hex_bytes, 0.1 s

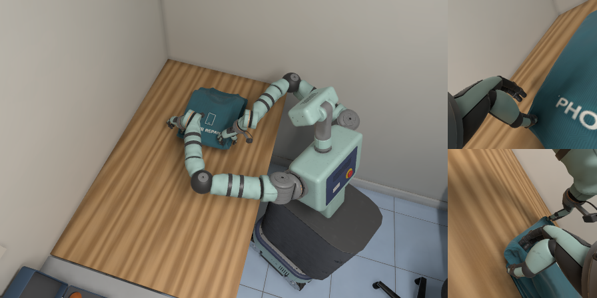R 79 1194 831, 8 100 5, -100 8 5, 42, tips 12 12 105, 18 67 106, 4 66 105. L -166 1194 905, -4 100 9, 84 8 -54, 40, tips 13 -13 105, 18 -65 106, 3 -66 105. Base. Camera 2061, 4 83 55, 100 -5 0

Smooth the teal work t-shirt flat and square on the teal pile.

7F07F57B080080080066E80080080080080080080080080080B7F47B280080080067A800800800800800800800800800800800800
